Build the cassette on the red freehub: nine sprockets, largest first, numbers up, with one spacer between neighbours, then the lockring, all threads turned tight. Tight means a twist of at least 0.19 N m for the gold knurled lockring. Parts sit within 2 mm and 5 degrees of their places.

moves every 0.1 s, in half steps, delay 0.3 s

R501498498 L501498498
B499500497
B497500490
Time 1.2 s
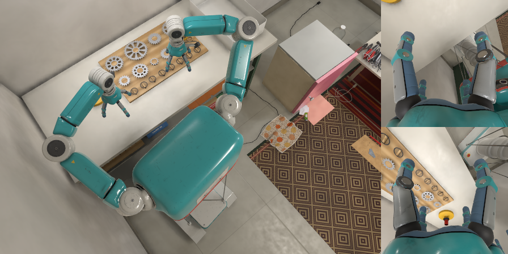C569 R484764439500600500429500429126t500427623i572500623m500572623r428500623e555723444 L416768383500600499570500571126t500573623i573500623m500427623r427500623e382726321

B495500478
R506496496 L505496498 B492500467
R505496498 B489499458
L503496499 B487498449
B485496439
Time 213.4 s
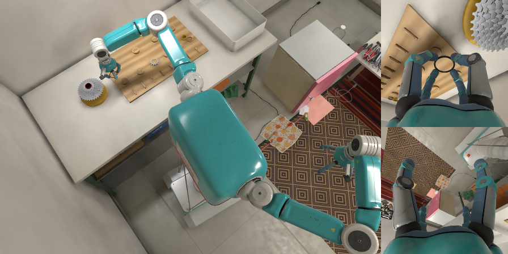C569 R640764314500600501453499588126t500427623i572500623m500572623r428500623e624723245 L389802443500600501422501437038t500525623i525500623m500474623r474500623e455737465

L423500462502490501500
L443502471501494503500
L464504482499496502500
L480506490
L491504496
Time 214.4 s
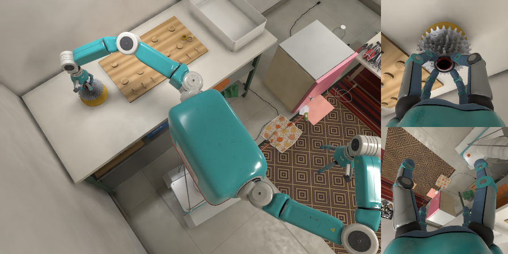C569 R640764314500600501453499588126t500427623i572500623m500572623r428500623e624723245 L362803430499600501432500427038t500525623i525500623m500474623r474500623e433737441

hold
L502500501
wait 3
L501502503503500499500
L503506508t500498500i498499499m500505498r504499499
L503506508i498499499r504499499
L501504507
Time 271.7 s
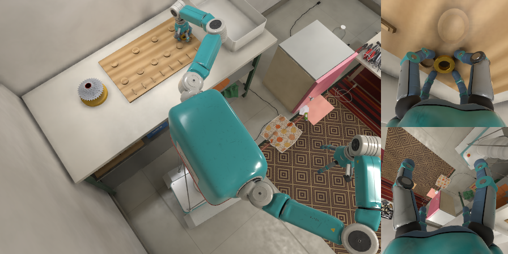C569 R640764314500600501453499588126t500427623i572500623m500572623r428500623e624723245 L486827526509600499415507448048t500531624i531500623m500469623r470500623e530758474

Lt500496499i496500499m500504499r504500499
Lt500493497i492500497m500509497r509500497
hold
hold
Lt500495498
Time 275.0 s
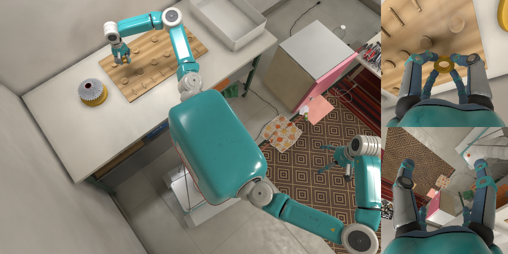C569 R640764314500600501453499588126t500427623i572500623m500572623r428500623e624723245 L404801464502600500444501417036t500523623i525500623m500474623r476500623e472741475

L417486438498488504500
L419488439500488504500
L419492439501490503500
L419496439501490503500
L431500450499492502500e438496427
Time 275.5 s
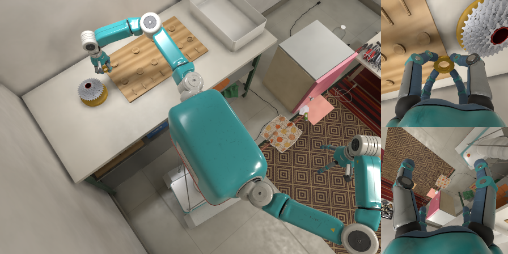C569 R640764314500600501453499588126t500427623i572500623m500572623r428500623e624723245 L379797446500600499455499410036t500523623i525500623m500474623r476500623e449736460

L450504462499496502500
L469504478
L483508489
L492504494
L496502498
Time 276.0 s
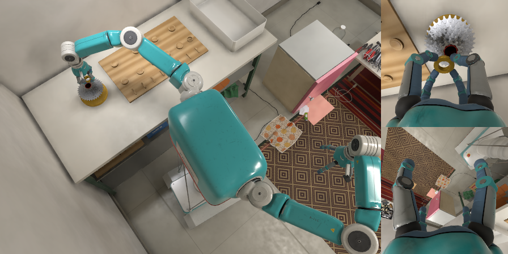C569 R640763314500600501453499588126t500427623i572500623m500572623r428500623e624723245 L363797434499600499461499408036t500523623i525500623m500474623r476500623e434736443

hold
hold
hold
hold
L502508496502500501500
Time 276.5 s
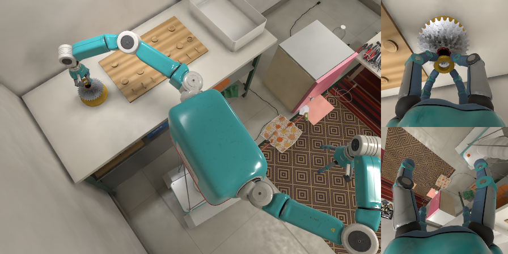C569 R640764314500600501453499588126t500427623i572500623m500572623r428500623e624723245 L361798433499600499460498408036t500523623i525500623m500474623r476500623e433737442

L505518494
L504520496502500501500
L503516495
L500512496
L499508497
L500506500
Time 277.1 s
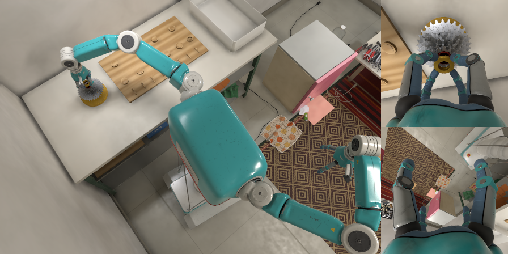C569 R640764314500600501453499588126t500427623i572500623m500572623r428500623e624723245 L362802432498600500460499408036t500523623i525500623m500474623r476500623e434737443

hold
L500500500
L500500500
hold
hold
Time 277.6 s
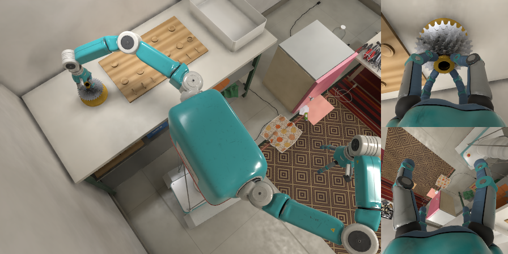C569 R640764314500600501453499588126t500427623i572500623m500572623r428500623e624723245 L362804432498600500460499408036t500524623i525500623m500475623r476500623e433738443

L500500500500542500500
L499500502500584500500
L499500502498598499500
L499500502497600501500
L500500500499602502500
L500500500500600500500
L500500500498600499500
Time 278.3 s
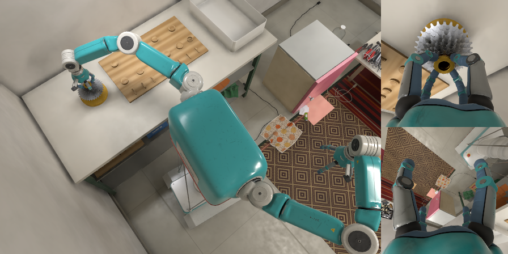C569 R640764314500600501453499588126t500427623i572500623m500572623r428500623e624723245 L362804432498600500411498454036t500524623i525500623m500475623r476500623e433737442

L500500500499600502500
L500500500499600502500
L500500500499600502500e500506504
L500500500500602500500
L500500500497600501500
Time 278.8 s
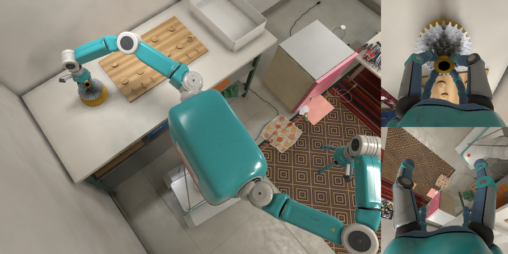C569 R640764314500600501453499588126t500427623i572500623m500572623r428500623e624723245 L362804432498600500411498545036t500524623i525500623m500475623r476500623e433737442

L500500500497600501500
L500500500499602502500
L500500500500600500500
L500500500500600500500
L500500500499600502500
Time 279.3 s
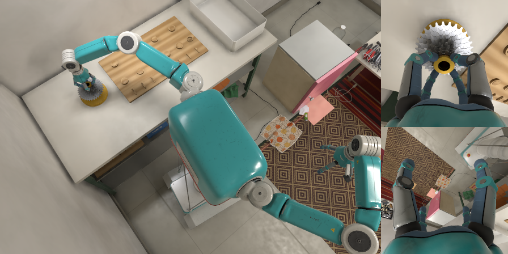C569 R640764314500600501453499588126t500427623i572500623m500572623r428500623e624723245 L362805432498600500485500599036t500524623i525500623m500475623r476500623e433737442

L501500498499602502500
L500500500497600501500
L500500500498592499500
L500500500500558500500
Lm500509497
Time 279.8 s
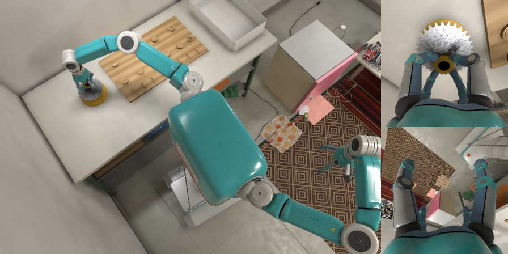C569 R640764314500600501453499588126t500427623i572500623m500572623r428500623e624723245 L362805432498600500571501570036t500524623i525500623m500475623r476500623e433736442

L500500500500504500500
hold
hold
L500496500
L500492500
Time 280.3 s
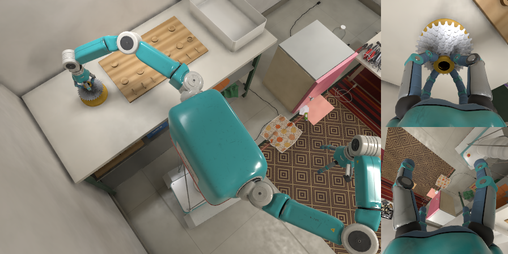C569 R640764314500600501453499588126t500427623i572500623m500572623r428500623e624723245 L362805432498600500587502549036t500524623i525500623m500475623r476500623e433736441

L500492500
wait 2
L498494499t500498499i497500499m500505498r504500498
L498496499t500499500i499500500m500501500r501500500
Lt500501500i502500500m500498500r499500500
Lt500502500i503500500m500497500r497500500
Lt500504500i504500500m500496500r496500500
Lt500506500i504500500m500496500r495500500
Lt500504500
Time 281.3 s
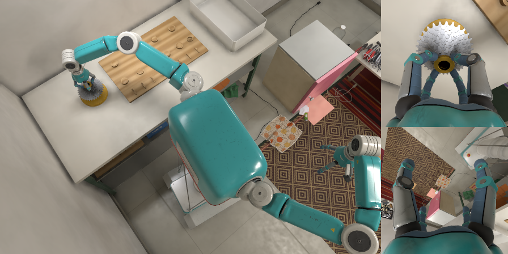C569 R640763314500600501453499588126t500427623i572500623m500572623r428500623e624723245 L362804432498600500587502549040t500526623i527500623m500473623r473500623e433736441

L500498500500490500500
L500498500500450500500t500501500i501500500
L500500500503410499500
L500500500503394499500
L500498500501392498500
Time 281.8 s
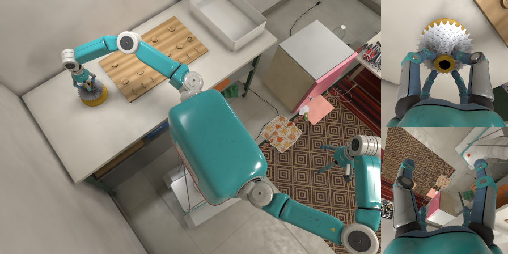C569 R640764314500600501453499588126t500427623i572500623m500572623r428500623e624723245 L362804432498600500578502563048t500531623i531500623m500469623r469500623e433736442

L500498500501390498500
L500498500500390500500
L500498500500390500500
L500498500501390498500
L500498500503390499500
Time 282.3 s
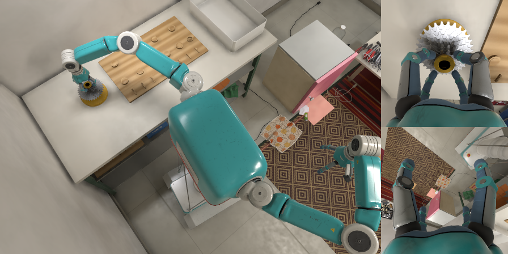C569 R640764314500600501453499588126t500427623i572500623m500572623r428500623e624723245 L362804432498600500487500599049t500531623i531500623m500469623r469500623e433738442

L498498499502390501500
L498498499500392500500
L500498500501392498500
L500498500501390498500
L500498500501390498500
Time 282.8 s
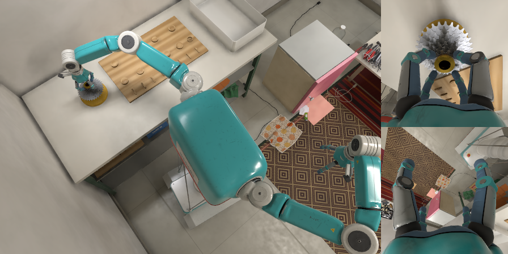C569 R640764314500600501453499588126t500427623i572500623m500572623r428500623e624723245 L362804432498600500408498540049t500531623i531500623m500469623r469500623e434739443

L500498500501392498500
L500498500500390500500
L500498500500390500500
L500498500503390499500
L498498499503390499500
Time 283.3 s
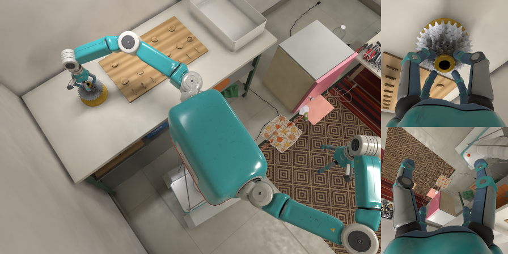C569 R640764314500600501453499588126t500427623i572500623m500572623r428500623e624723245 L362804432499600500419499441049t500531623i531500623m500469623r469500623e434740444

L498498499501390498500
L500500500501390498500
L500500500500390500500
L500498500500392500500
L500498500503392499500
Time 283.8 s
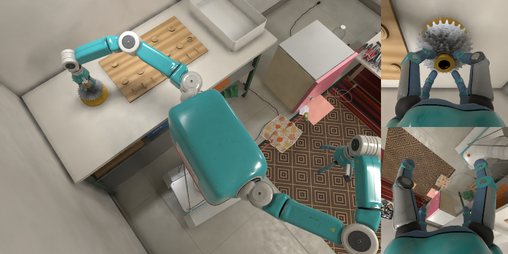C569 R640764314500600501453499588126t500427623i572500623m500572623r428500623e624723245 L362804432499600500510501401049t500531623i531500623m500469623r469500623e434741444

L500498500503390499500e499496497
L500498500501390498500t500494500i495500500m500505500r505500500
L500496500501390498500
L500498500501400498500t500494500m500505500r505500500
L498498499500442500500t500496500i495500500m500505500r505500500
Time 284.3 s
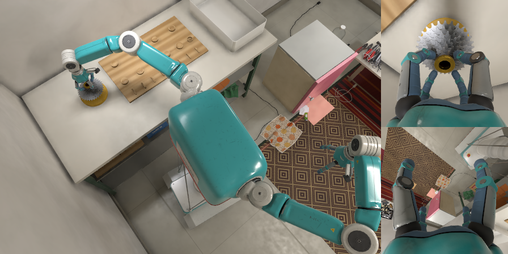C569 R640764314500600501453499588126t500427623i572500623m500572623r428500623e624723245 L362804432498600500591502458047t500530623i530500623m500470623r470500623e434741444

Lt500496498i495500498m500505498r505500498
L500498500500498500500t500493497i492500497m500508497r508500497
hold
Lt500494498
hold
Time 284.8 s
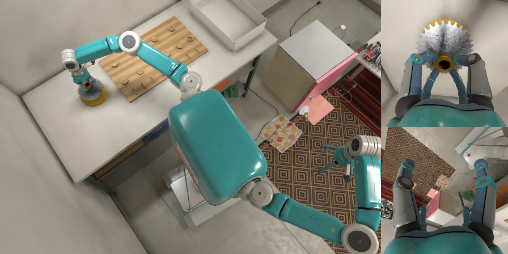C569 R640763314500600501453499588126t500427623i572500623m500572623r428500623e624723245 L362804432499600500600501503036t500524623i525500622m500475623r475500623e434741444

L500498500500510500500
L500498500500546500500
L500498500499584502500
L500498500499602502500
L500498500500604500500
L500498500500604500500
L500498500499602502500
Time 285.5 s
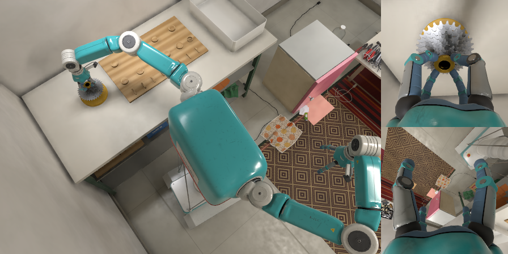C569 R640764314500600501453499588126t500427623i572500623m500572623r428500623e624723245 L362804432498600500592502461036t500524623i525500622m500475623r475500623e434741445

L500498500497602501500
L500498500497604501500
L500498500500604500500
L500498500500602500500
L500498500499602502500
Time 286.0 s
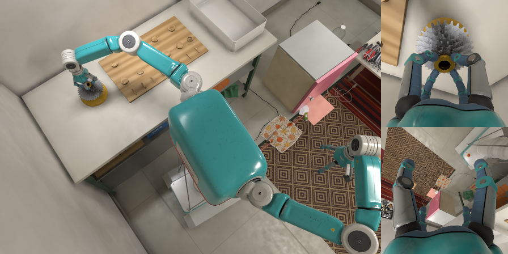C569 R640764314500600501453499588126t500427623i572500623m500572623r428500623e624723245 L362804432498600500519500402036t500524623i525500622m500475623r475500623e434741444

L500498500499604502500
L500498500499604502500
L500498500499604502500e500488496
L500498500497602501500
L500498500497604501500
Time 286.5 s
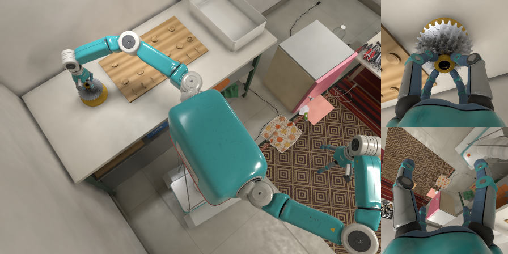C569 R640764314500600501453499588126t500427623i572500623m500572623r428500623e624723245 L362804432498600500429499430036t500524623i525500622m500475622r475500623e434740444

L500498500500604500500
L500498500500602500500
L500498500499602502500
L500498500499604502500
L500498500499602502500
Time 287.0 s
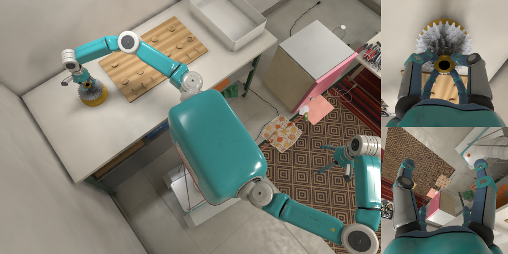C569 R640764314500600501453499588126t500427623i572500623m500572623r428500623e624723245 L362804432499600500402499519036t500524623i525500622m500475622r475500623e433739443

L500498500499604502500
L500498500499604502500
L500498500498604499500
L498498499498604499500
L498498499500602500500
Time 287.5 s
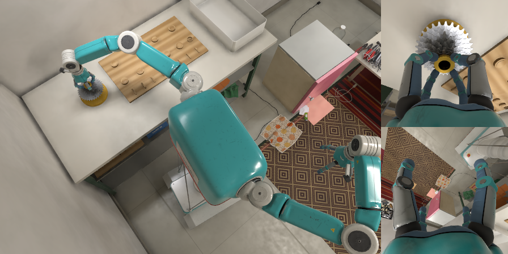C569 R640764314500600501453499588126t500427623i572500623m500572623r428500623e624723245 L362804432498600500461499592036t500524623i525500622m500475622r476500623e434738443

L500498500499602502500
L500498500499604502500
L500498500500604500500
L500498500500594500500t500496499i496501499m500505499r505501499
L500498500499556502500t500499500i499500500m500501500r501500500
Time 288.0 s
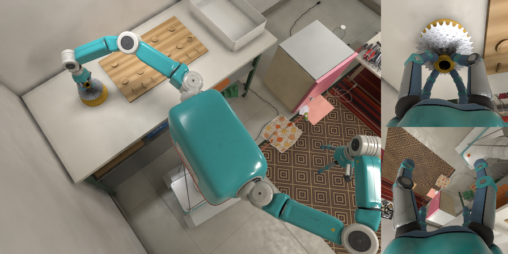C569 R640764314500600501453499588126t500427623i572500623m500572623r428500623e624723245 L362804432498600500554501584036t500524623i525500622m500475622r476500623e433737442

Lt500501500i501500500m500499500r499500500
L500498500500502500500t500502500i502500500m500498500r498500500
Lt500504500i503500500m500497500r497500500
Lt500504500i504500500m500496500r496500500
Lt500504500i503500500
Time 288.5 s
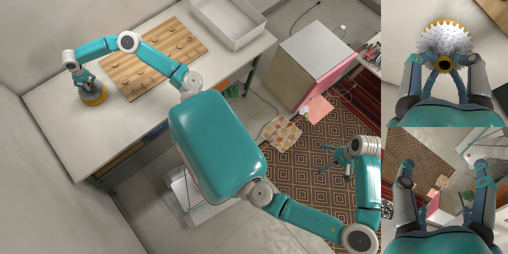C569 R640764314500600501453499588126t500427623i572500623m500572623r428500623e624723245 L362804432498600500590502544038t500526623i526500623m500474623r474500623e434737442

Lr497500500
Li502500500
Lm500499500
Lr499500500
hold
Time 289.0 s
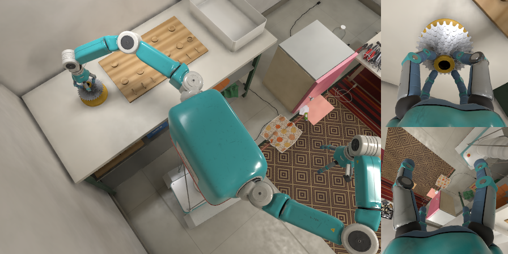C569 R640764314500600501453499588126t500427623i572500623m500572623r428500623e624723245 L362804432498600500590502544048t500531623i531500623m500469623r469500623e434737442

hold
L498498499500458500500
L498498499501414498500
L500498500501398498500
L500498500501396498500e501498498
L500498500500396500500
L500498500502396501500
L502500501503396499500
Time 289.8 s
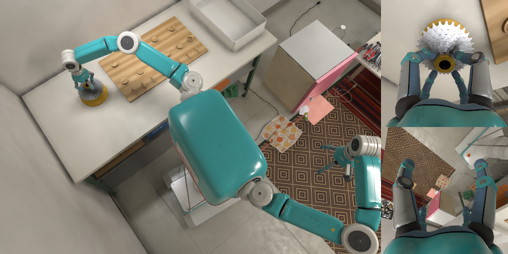C569 R640763314500600501453499588126t500427623i572500623m500572623r428500623e624723245 L362804432499600500549501587048t500531623i531500623m500469623r469500623e433737442

L500498500501398498500
L498496499501398498500
L498498499500396500500
L500498500500396500500
L502498501503398499500
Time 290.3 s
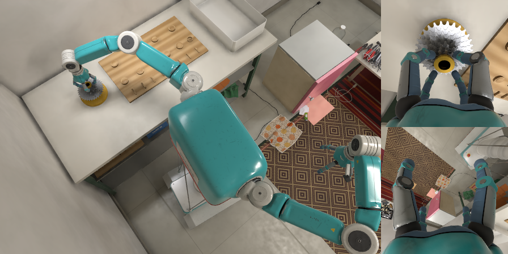C569 R640764314500600501453499588126t500427623i572500623m500572623r428500623e624723245 L362804432499600500455499589048t500531623i531500623m500469623r469500623e433738443

L500498500503396499500
L498498499500396500500
L500498500500398500500
L500498500501398498500
L500498500501396498500
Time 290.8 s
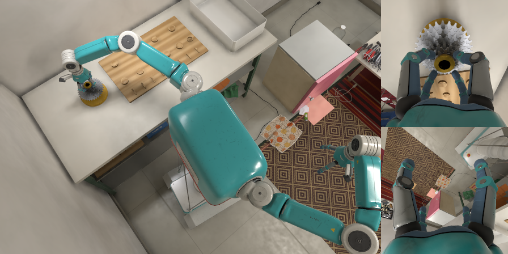C569 R640764314500600501453499588126t500427623i572500623m500572623r428500623e624723245 L362804432498600500401498511048t500531623i531500623m500469623r469500623e434739444

L498498499501396498500
L500498500503396499500
L501498498500398500500
L500500500501396498500
L499498502501396498500
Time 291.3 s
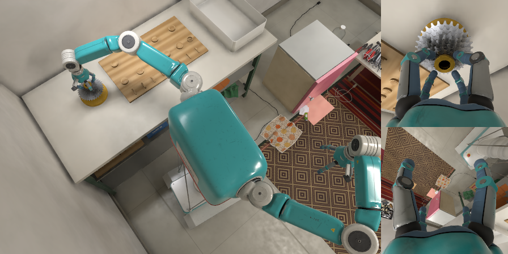C569 R640764314500600501453499588126t500427623i572500623m500572623r428500623e624723245 L362804432499600500435499424048t500531623i531500623m500469623r469500623e434740444

L498498499500398500500
L500498500500396500500
L500498500503396499500
L500498500503396499500
L501498498501396498500e499496497
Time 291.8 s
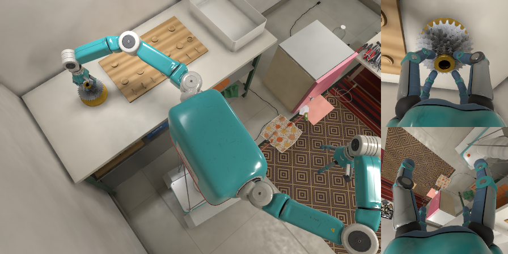C569 R640764314500600501453499588126t500427623i572500623m500572623r428500623e624723245 L362804432498600500536500407048t500531623i531500623m500469623r469500623e434741445

L500498500501396498500t500495500i496500500m500504500r504500500
L498498499500396500500m500505500r505500500
L500500500500406500500t500495500i496500500
L500498500502442501500t500496500i496500500m500505500r505500500
L500498500502478501500i496500500r504500500
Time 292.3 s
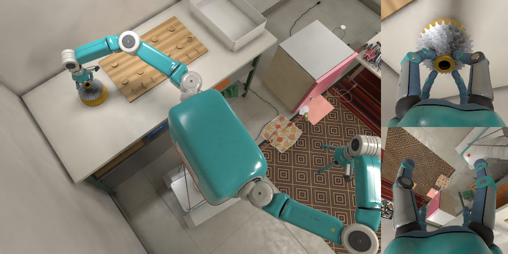C569 R640764314500600501453499588126t500427623i572500623m500572623r428500623e624723245 L362804432499600500595501469044t500528623i530500623m500471623r470500623e434741444

Lt500497499i498500499m500503499r503500499
Lt500494497i493500497m500508497r507500497
hold
Li494500498
L500496500500508500500
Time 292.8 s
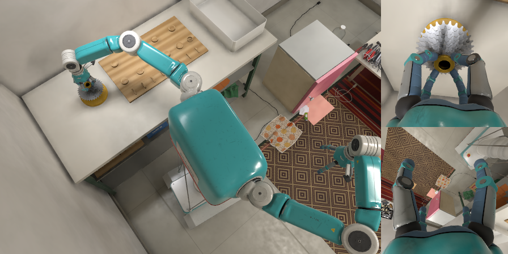C569 R640764314500600501453499588126t500427623i572500623m500572623r428500623e624723245 L362804432498600500600502505036t500525623i525500622m500475623r475500623e434741445

L500496500500544500500
L500498500498582499500
L500496500498600499500
L500496500499602502500
L500498500499602502500
L500496500499604502500
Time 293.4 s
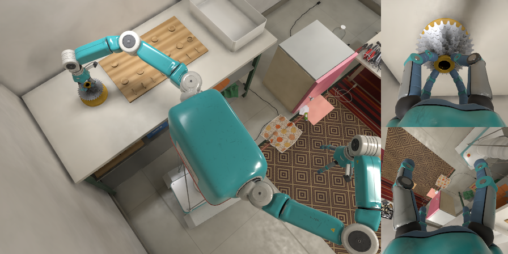C569 R640763314500600501453499588126t500427623i572500623m500572623r428500623e624723245 L362804432499600500593501464036t500524623i525500622m500475623r475500623e434741444

L500496500500604500500
L500498500498602499500
L500496500497604501500
L500496500499604502500
L500498500499604502500
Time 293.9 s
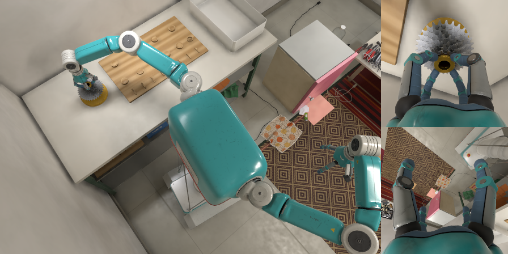C569 R640763314500600501453499588126t500427623i572500623m500572623r428500623e624723245 L362804432499600501523501403036t500524623i525500622m500475623r475500623e434741444

L500498500499604502500
L500496500499602502500e500492496
L500496500497604501500
L500496500497604501500
L500498500499604502500
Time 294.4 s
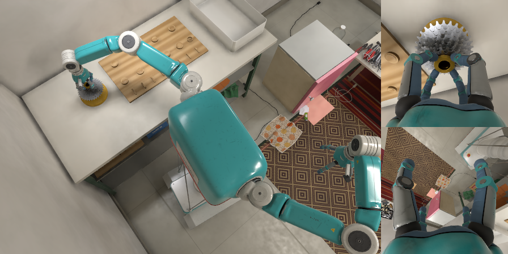C569 R640764314500600501453499588126t500427623i572500623m500572623r428500623e624723245 L362805432498600500432499427036t500525623i525500622m500475623r475500623e434740444

L501498498500604500500
L500496500500602500500t500496499i496500499m500506498r505500499
L500496500499602502500
L500496500499604502500r505500498
L500498500499604502500
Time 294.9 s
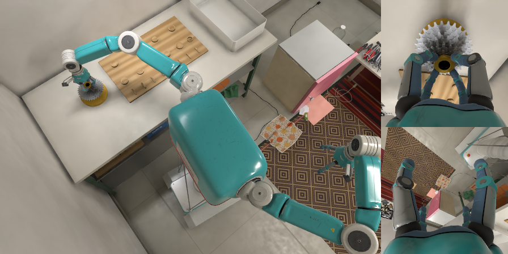C569 R640763314500600501453499588126t500427623i572500623m500572623r428500623e624723245 L362805432499600500401499516036t500525623i525500622m500475623r475500622e433739443

L498498499499604502500
L498498499499604502500
L498498499500602500500
L500496500498602499500e499490493
L500498500499604502500
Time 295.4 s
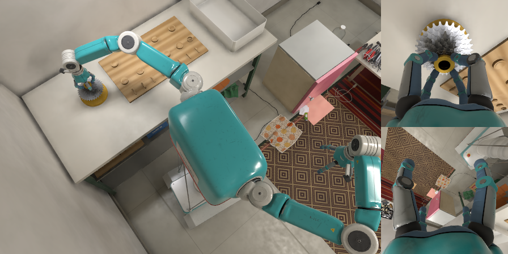C569 R640764314500600501453499588126t500427623i572500623m500572623r428500623e624723245 L362805432498600500458499591036t500525623i525500622m500475623r475500622e434739443

L500498500499606502500t500495498i495500498m500507497r506500498
L500496500499606502500
L498498499500602500500
L498498499498596499500t500496499i496500499m500506498r505500499
L500496500499562502500t500499500i499500500m500502500r502500500
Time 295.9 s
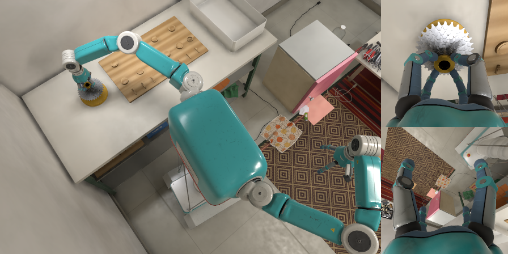C569 R640764314500600501453499588126t500427623i572500623m500572623r428500623e624723245 L362805432498600500552501585036t500525623i525500622m500475623r475500622e433737442

Lt500501500i501500500m500499500r499500500
L500498500500502500500t500502500i502500500m500498500r498500500
Lt500503500i503500500m500497500r497500500
Lt500504500i504500500m500496500r496500500
Lt500504500i503500500
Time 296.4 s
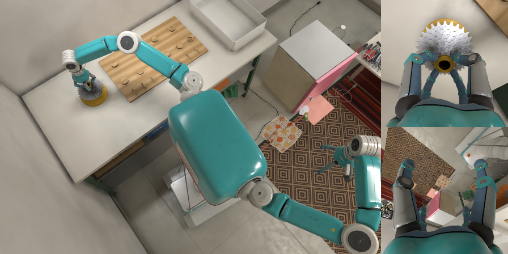C569 R640764314500600501453499588126t500427623i572500623m500572623r428500623e624723245 L362804432498600500590502545039t500526623i526500623m500474623r474500623e433736442

Lm500497500r497500500
Li501500500
hold
Li501500500
hold
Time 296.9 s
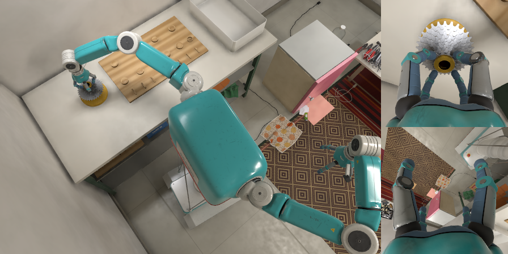C569 R640764314500600501453499588126t500427623i572500623m500572623r428500623e624723245 L362805432498600500589502545048t500531623i531500623m500469623r469500623e433737442

hold
L500498500500458500500
L500498500501414498500
L500498500501398498500
L498498499501396498500
L500498500502398501500
L500498500502396501500
L500498500501398498500
